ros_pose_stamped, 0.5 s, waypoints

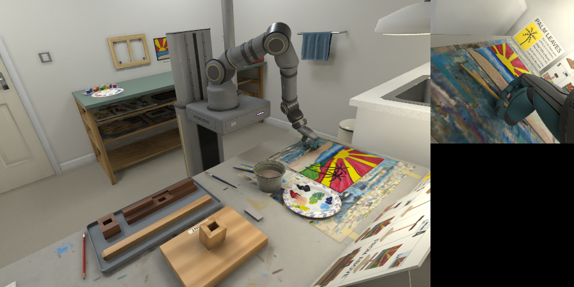R 356 241 -1, 0 0 -100, 100 8 0, 0, tips 15 32 90, 16 46 92, 5 37 57. Base. Camera 895 -626 551, -74 50 -45, 59 80 -10
pose: {position: {x: 0.3556, y: 0.2406, z: -0.0012}, orientation: {x: 0.679, y: 0.734, z: 0.000, w: 0.001}}
gripper: {position: 0.0000}
thumb: {thumb_x: 0.0146, thumb_y: 0.0321, thumb_z: 0.0899}
index: {index_x: 0.0157, index_y: 0.0465, index_z: 0.0918}
middle: {middle_x: 0.0054, middle_y: 0.0367, middle_z: 0.0573}
base: {forward: 0.0000, left: 0.0000, turn_left: 0.000}

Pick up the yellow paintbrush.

pose: {position: {x: 0.3565, y: 0.2389, z: 0.0112}, orientation: {x: 0.679, y: 0.734, z: 0.000, w: 0.000}}
thumb: {thumb_x: 0.0154, thumb_y: 0.0364, thumb_z: 0.0881}
index: {index_x: 0.0165, index_y: 0.0420, index_z: 0.0897}
middle: {middle_x: 0.0055, middle_y: 0.0377, middle_z: 0.0531}
base: {forward: 0.0001, left: -0.0002, turn_left: -0.001}
